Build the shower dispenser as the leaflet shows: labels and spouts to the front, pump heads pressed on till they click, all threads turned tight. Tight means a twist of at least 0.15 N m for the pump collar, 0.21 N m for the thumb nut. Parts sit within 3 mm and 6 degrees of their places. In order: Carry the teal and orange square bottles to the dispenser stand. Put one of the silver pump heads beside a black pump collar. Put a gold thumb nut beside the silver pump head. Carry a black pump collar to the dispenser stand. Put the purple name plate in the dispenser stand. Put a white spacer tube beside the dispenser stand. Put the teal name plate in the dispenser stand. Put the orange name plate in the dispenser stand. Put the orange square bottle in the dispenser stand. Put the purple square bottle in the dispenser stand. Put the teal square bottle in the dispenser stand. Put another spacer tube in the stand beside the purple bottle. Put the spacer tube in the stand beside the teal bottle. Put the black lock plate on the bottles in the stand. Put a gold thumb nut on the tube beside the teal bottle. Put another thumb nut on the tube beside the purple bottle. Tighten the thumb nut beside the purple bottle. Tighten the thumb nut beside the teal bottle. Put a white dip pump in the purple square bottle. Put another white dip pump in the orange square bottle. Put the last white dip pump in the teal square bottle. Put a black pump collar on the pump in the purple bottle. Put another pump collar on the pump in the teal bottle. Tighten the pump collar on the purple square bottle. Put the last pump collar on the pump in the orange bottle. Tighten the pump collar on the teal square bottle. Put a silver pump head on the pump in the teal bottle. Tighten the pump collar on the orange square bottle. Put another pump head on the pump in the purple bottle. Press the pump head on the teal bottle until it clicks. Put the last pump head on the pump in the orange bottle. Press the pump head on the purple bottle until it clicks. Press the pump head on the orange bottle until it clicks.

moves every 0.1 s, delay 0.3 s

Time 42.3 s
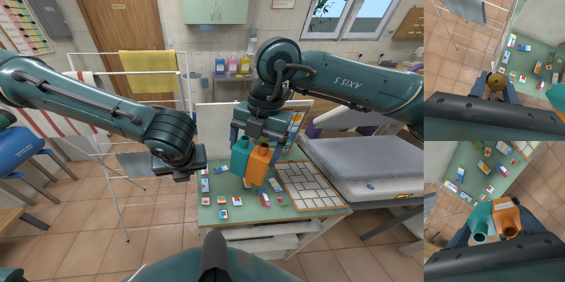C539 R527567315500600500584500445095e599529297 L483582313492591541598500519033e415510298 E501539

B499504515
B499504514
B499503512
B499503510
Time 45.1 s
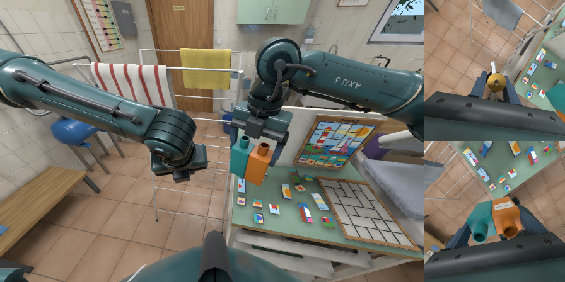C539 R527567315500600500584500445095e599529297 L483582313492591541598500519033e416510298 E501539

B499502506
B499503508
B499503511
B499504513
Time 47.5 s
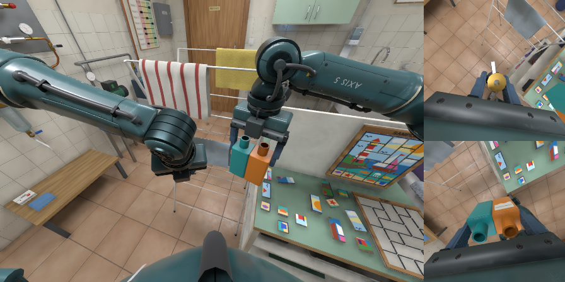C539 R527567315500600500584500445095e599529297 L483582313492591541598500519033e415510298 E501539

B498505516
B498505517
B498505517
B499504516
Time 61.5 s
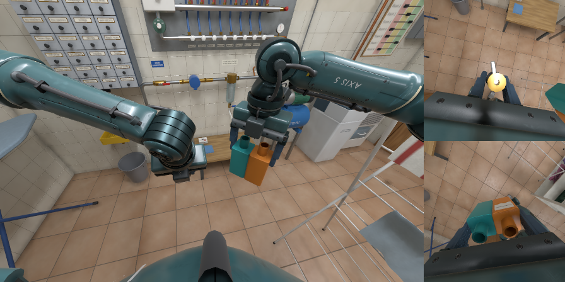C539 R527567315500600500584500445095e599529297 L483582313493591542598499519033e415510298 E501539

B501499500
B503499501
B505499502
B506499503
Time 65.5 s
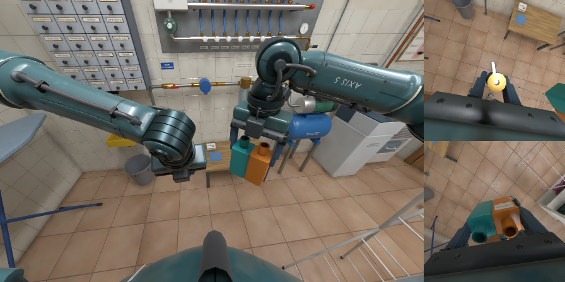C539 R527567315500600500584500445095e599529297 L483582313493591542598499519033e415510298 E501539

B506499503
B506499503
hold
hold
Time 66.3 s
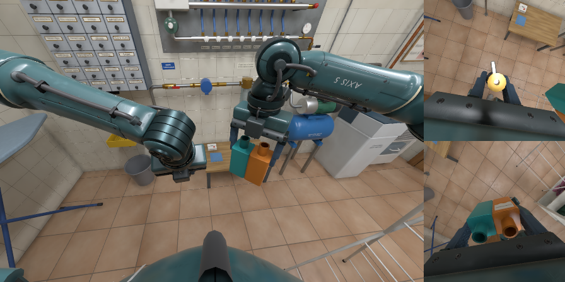C539 R527567315500600500584500445095e599529297 L483582313493591541598500519033e415510298 E501539

hold
B501500500
R500500500 B502500500
B504500500
B505500499
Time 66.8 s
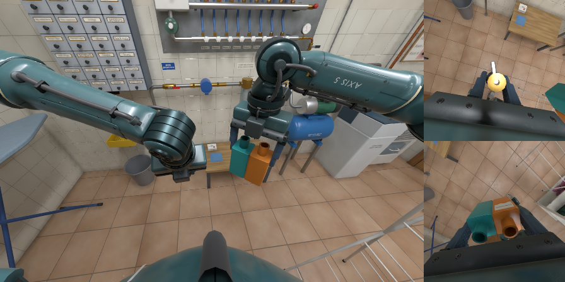C539 R527567315500600500584500445095e599529297 L483582313493591542598499519033e415510298 E501539

B506500499
B507500499
B508500499
B509500499
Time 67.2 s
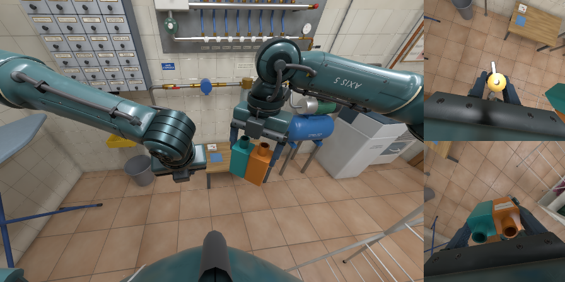C539 R527567315500600500584500445095e599529297 L483582313493591542598499519033e415510298 E501539

B510500499
B511500499
B511500499
B510500499
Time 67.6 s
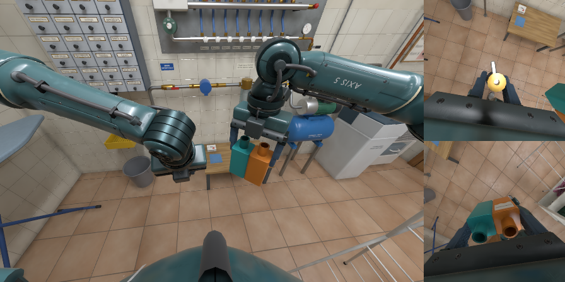C539 R527568315500600500584500445095e599529297 L483582313493591542598499519033e415510298 E501539

B509500499
B508500499
B508500499
B507500499
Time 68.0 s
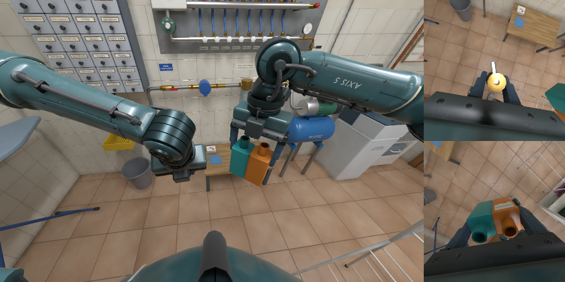C539 R527568315500600500584500445095e599529297 L483582313493591541598500519033e415510297 E501539

B506500499
B504500499
B503500499
hold
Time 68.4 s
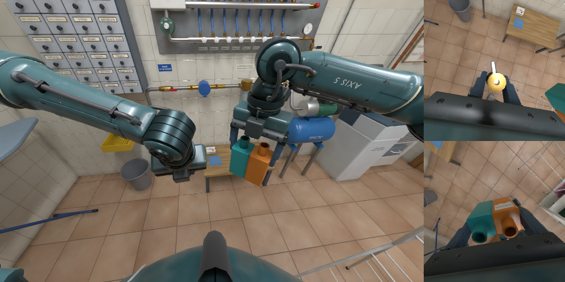C539 R527568315500600500584500445095e599529297 L483582313493591542598499519033e415510298 E501539

hold
B502500500
B504500500
B505500500
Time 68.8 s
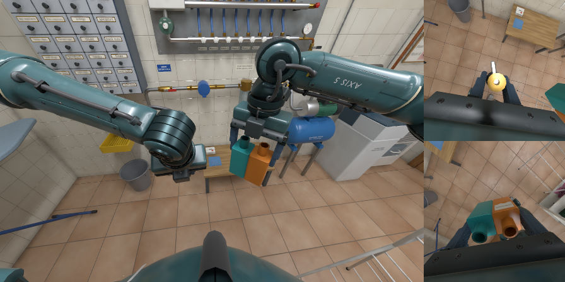C539 R527568315500600500584500445095e599529297 L483582313493591542598499519033e415510298 E501539

B506500499
B507500499
B509500499
B510500499
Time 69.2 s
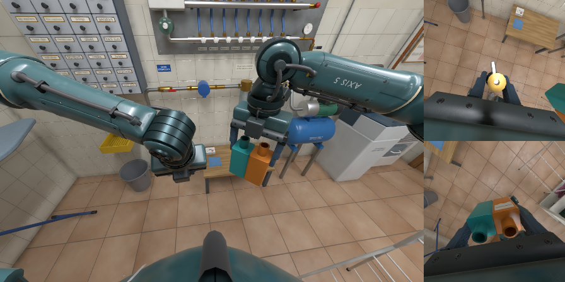C539 R527568315500600500584500445095e599529297 L483582313493591542598499519033e415510298 E501539

B510500499
B510500499
B510500498
B510501498
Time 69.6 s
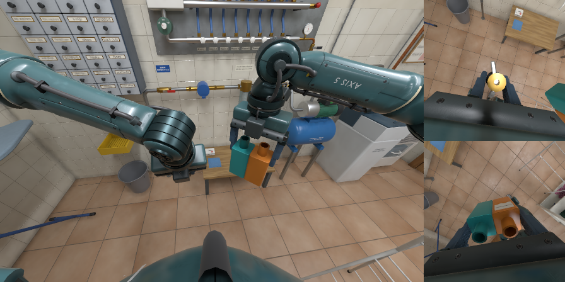C539 R527568315500600500584500445095e599529297 L483582313493591542598499519033e415510298 E501539

B509501499
B509500499
B508500499
B507500499
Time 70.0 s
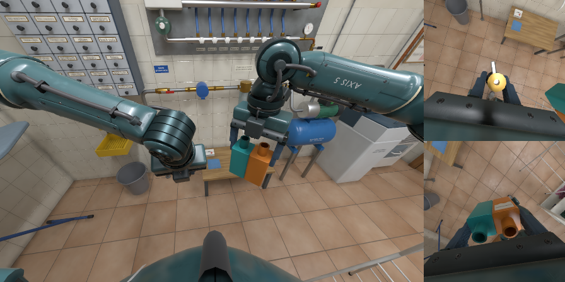C539 R527568315500600500584500445095e599529297 L483582313492591542598500519033e415510298 E501539

B506500500
B504500500
B503500499
hold
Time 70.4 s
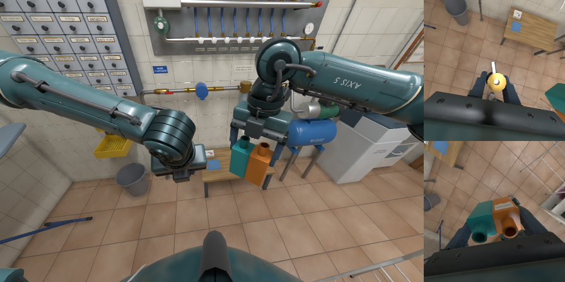C539 R527568315500600500584500445095e599529297 L483582313492591541598500519033e415510297 E501539

hold
B501500500
B503500500
B505500500
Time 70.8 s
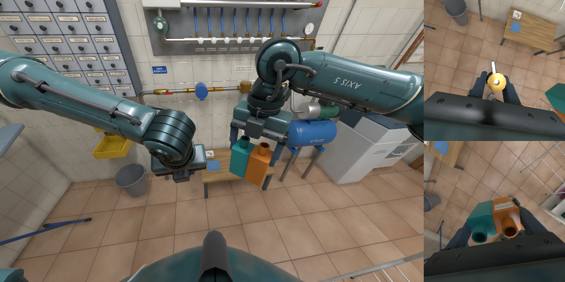C539 R527568315500600500584500445095e599529297 L483582313493591542598500519033e415510298 E501539

B507500499
B508500499
B508500499
B509500499
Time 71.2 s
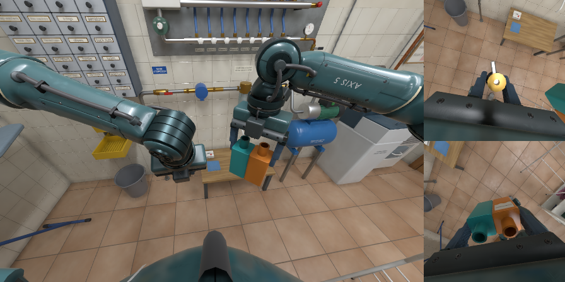C539 R527568315500600500584500445095e599529297 L483582313493591542598499519033e415510298 E501539

B510500499
B510500499
B510500499
B510500499
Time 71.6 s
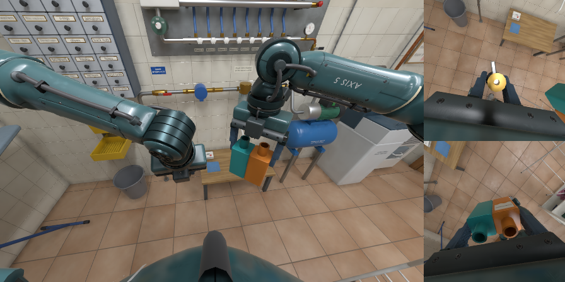C539 R527567315500600500584500445095e599529297 L483582313493591542598499519033e415510298 E501539

B510500499
B509500498
B508500498
B507500499
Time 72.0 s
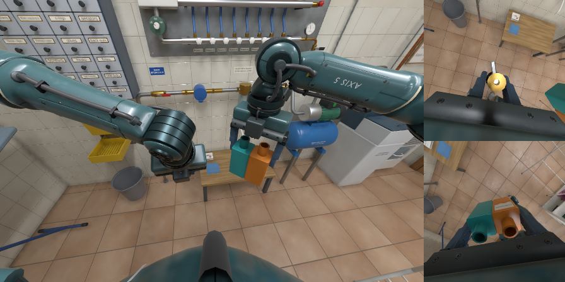C539 R527567315500600500584500445095e599529297 L483582313493591542598499519033e415510298 E501539

B506500500
B505500500
B504500499
hold
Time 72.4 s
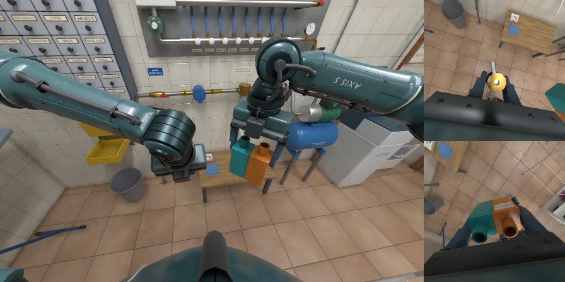C539 R527568315500600500584500445095e599529297 L483582313492591542598500519033e415510298 E501539

B501500500
B502500500
B504500500
B506500499
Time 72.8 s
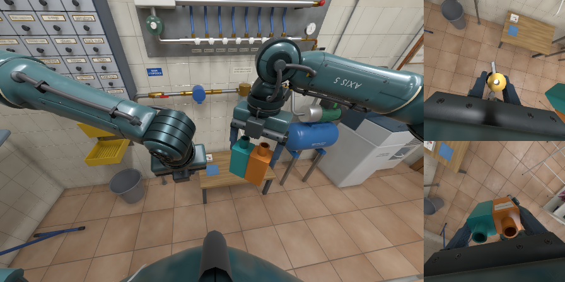C539 R527568315500600500584500445095e599529297 L483582313493591541598500519033e415510297 E501539

B508500499
B509500499
B510500499
B509500499
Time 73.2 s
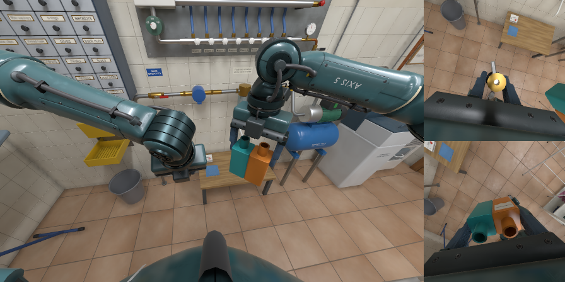C539 R527568315500600500584500445095e599529297 L483582313493591542598499519033e415510298 E501539

B508500499
B507500499
B505500499
hold
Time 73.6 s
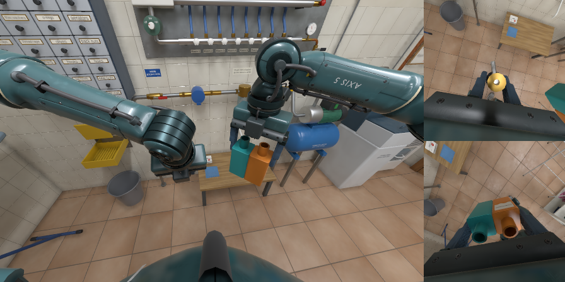C539 R527568315500600500584500445095e599529297 L483582313493591542598500519033e415510298 E501539

hold
hold
hold
hold
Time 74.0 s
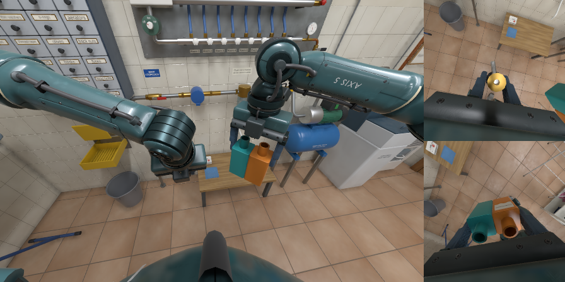C539 R527568314500600500584500445095e599529297 L483582313493591541598500519033e415510297 E501539

R500500500
hold
B502499499
B504499497
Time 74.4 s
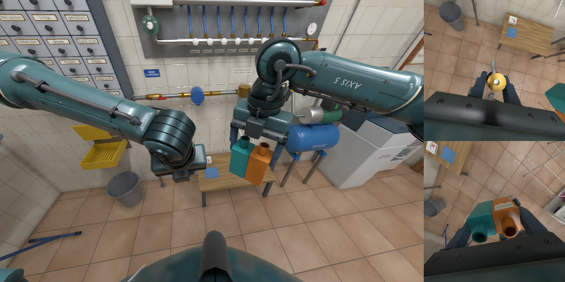C539 R527568315500600500584500445095e599529297 L483582313493591542598500519033e415510298 E501539

B505498496
B506498496
B507498495
B508498495
B508497494
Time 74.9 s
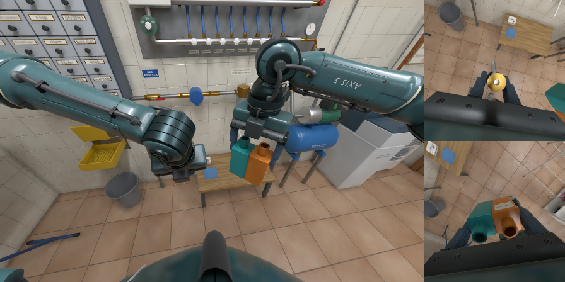C539 R527568314500600500584500445095e599529297 L483582313493591542598499519033e415510298 E501539

B509496494
B510496493
B510497493
B510497493
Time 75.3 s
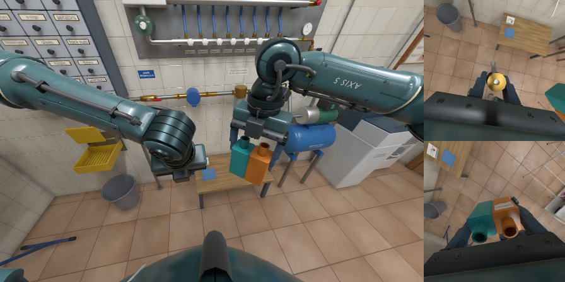C539 R527568315500600500584500445095e599529297 L483582313493591542598499519033e415510298 E501539

B509497493
B509497494
B509497494
B509497494
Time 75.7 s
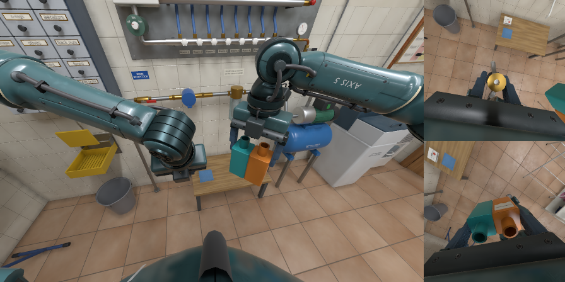C539 R527568315500600500584500445095e599529297 L483582313492591541598500519033e416510298 E501539

B508497494
B506498495
B505498496
B504498497
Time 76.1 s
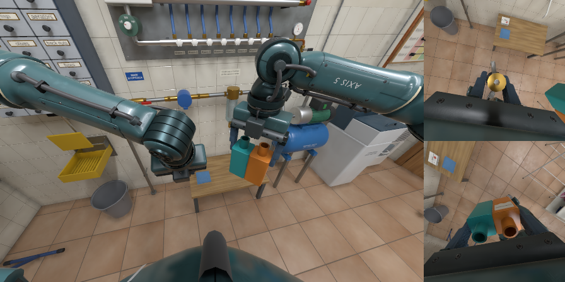C539 R527568315500600500584500445095e599529297 L483582313493591542598499519033e415510298 E501539

B503499498
hold
B502499499
B508497495
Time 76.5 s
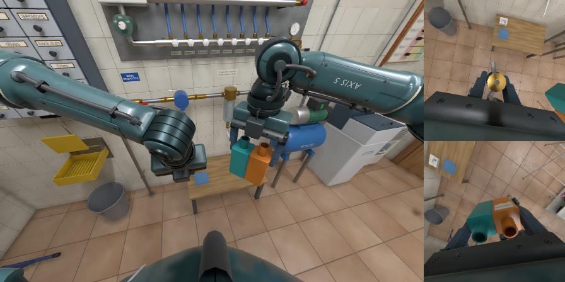C539 R527568315500600500584500445095e599529297 L483582313493591542598499519033e415510298 E501539

B514496491
B513496491
hold
hold
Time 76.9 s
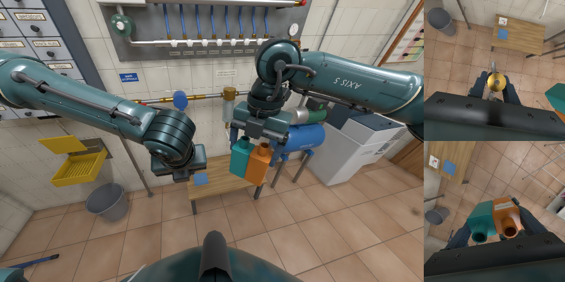C539 R527567315500600500584500445095e599529298 L483582314493591542598499519033e416510298 E501539

hold
B501500499
B503499498
B504499498
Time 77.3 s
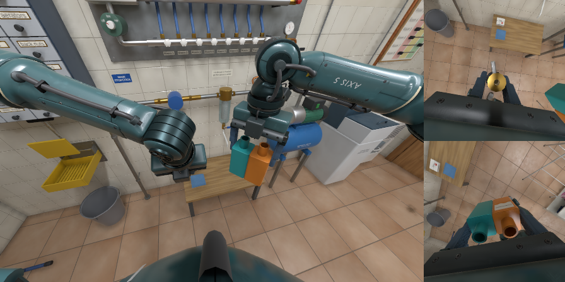C539 R527568314500600500584500445095e599529296 L483582313492591541598500519033e415510297 E501539

B503499498
B504498497
B505498496
B505498496
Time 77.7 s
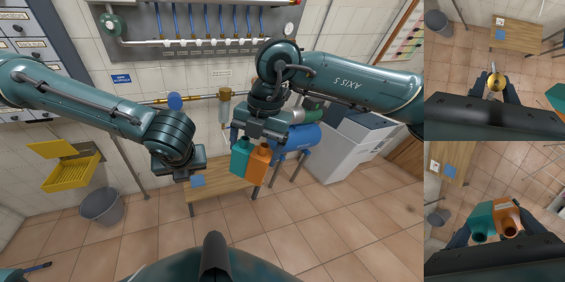C539 R527568315500600500584500445095e599529297 L483582313492591541598500519033e415510297 E501539

B505498496
B506498496
B507498496
B507498495
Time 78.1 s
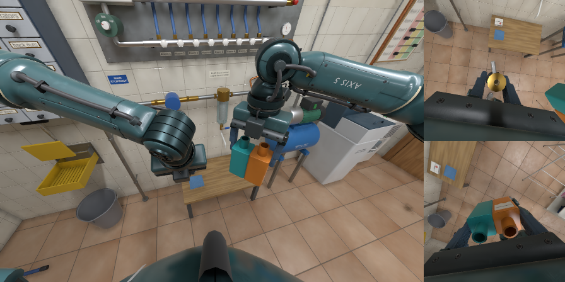C539 R527568314500600500584500445095e599529297 L483582313492591542598500519033e415510297 E501539

B507497495
B508497494
B509497494
B509497494
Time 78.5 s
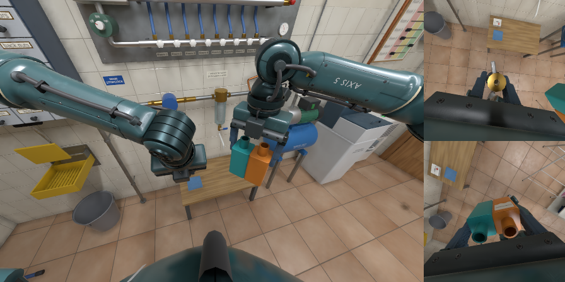C539 R527568314500600500584500445095e599529297 L483582313493591542598500519033e415510297 E501539

B509497494
B509497494
B509497493
B509497493
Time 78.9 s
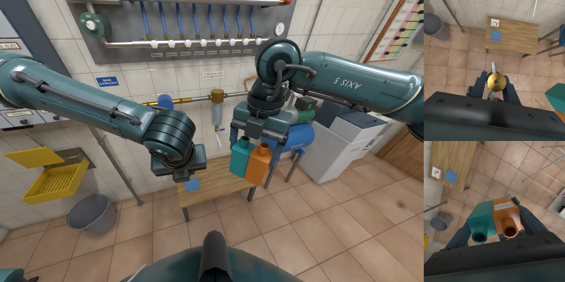C539 R527568314500600500584500445095e599529297 L483582313493591542598500519033e415510297 E501539

B510497493
B510496493
B510496493
B510496493
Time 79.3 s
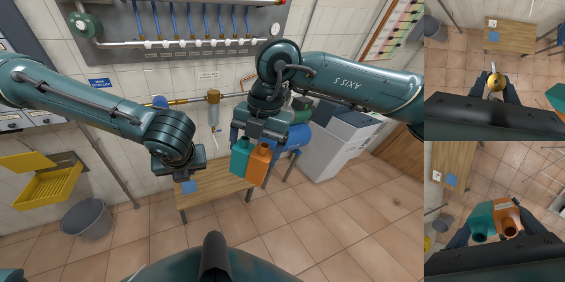C539 R527568315500600500584500445095e599529297 L483582313493591542598499519033e416510298 E501539

B511497493
B511497493
B510497493
B510496493
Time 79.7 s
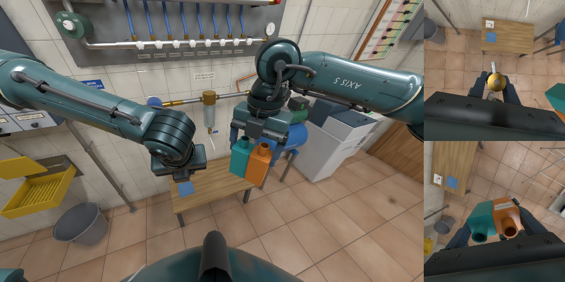C539 R527568315500600500584500445095e599529297 L483582313492591542598500519033e416510298 E501539

B510496493
B510496493
B510497493
B510497493
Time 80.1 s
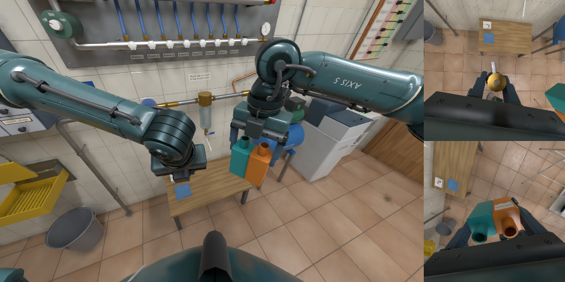C539 R527568315500600500584500445095e599529297 L483582313493591542598499519033e415510298 E501539

B509497493
B509497493
B509497494
B509497494
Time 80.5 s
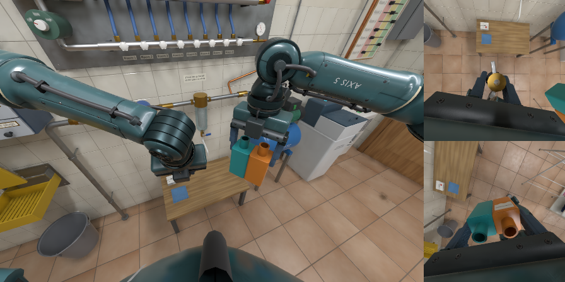C539 R527568315500600500584500445095e599529297 L483582313493591542598500519033e415510298 E501539

B509497494
B508497494
B507497495
B507498495
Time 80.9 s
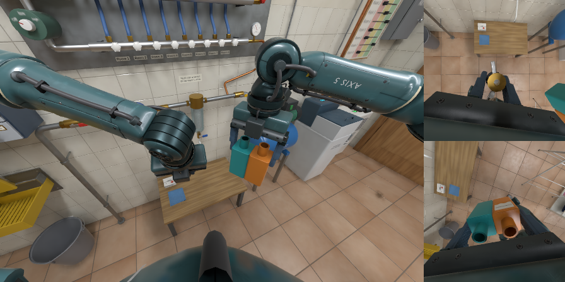C539 R527568315500600500584500445095e599529297 L483582313493591542598499519033e415510298 E501539

B507498495
B506498496
B506498496
B505498496
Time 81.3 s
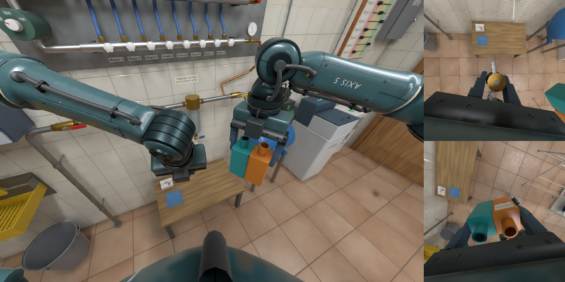C539 R527568315500600500584500445095e599529297 L483582313492591542598500519033e415510298 E501539

B505498497
B504498498
B503499498
B503499498
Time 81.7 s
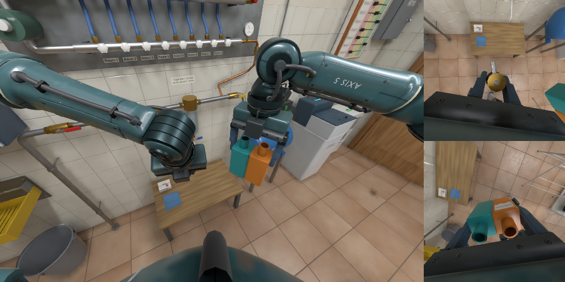C539 R527568315500600500584500445095e599529297 L483582313493591542598500519033e415510298 E501539

B503499498
hold
B501500499
hold
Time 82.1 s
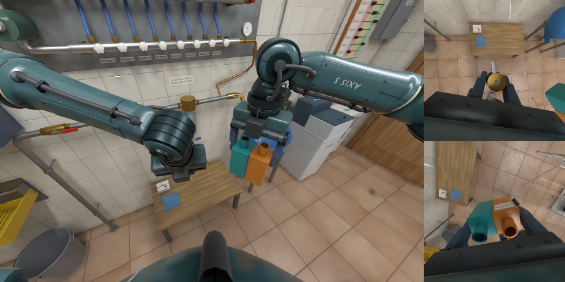C539 R527568315500600500584500445095e599529297 L483582313493591542598499519033e415510298 E501539

hold
B501499499
B503499498
B504499497
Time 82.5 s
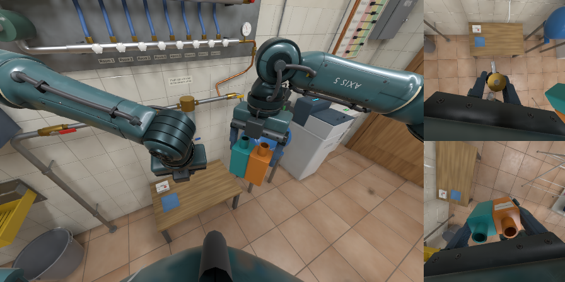C539 R527568315500600500584500445095e599529297 L483582313493591542598499519033e415510298 E501539

B505498496
B507498495
B508498495
B508497495
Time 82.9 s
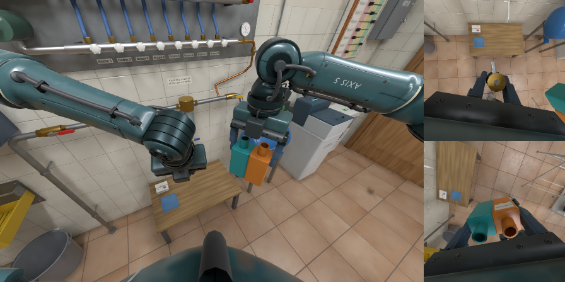C539 R527568315500600500584500445095e599529297 L483582313492591542598500519033e415510298 E501539

B508497494
B509497493
B510497493
B510496493
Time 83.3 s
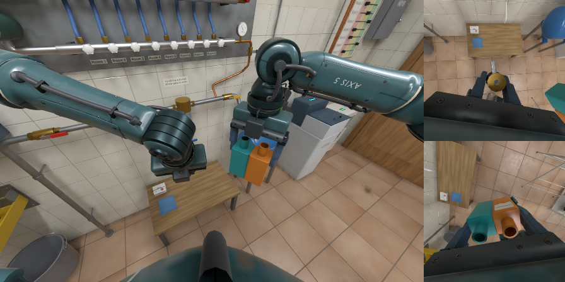C539 R527568315500600500584500445095e599529297 L483582313493591542598500519033e416510298 E501539

B510496493
B509497494
B509497494
B508497494
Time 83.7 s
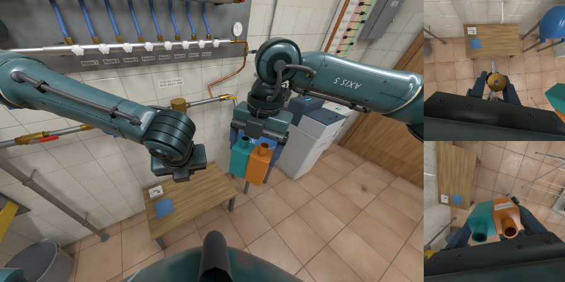C539 R527568314500600500584500445095e599529297 L483582313493591542598499519033e415510297 E501539

B508497494
B507498495
B506498496
B504499497
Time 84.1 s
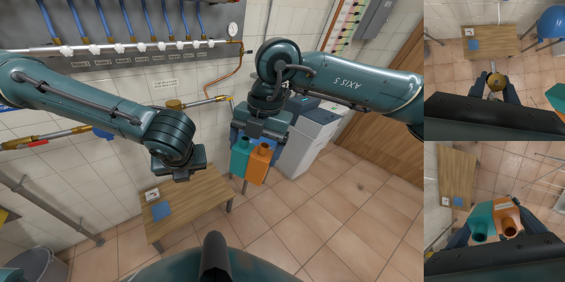C539 R527568315500600500584500445095e599529297 L483582313493591542598499519033e416510298 E501539

B503499498
hold
B502499499
B507497495
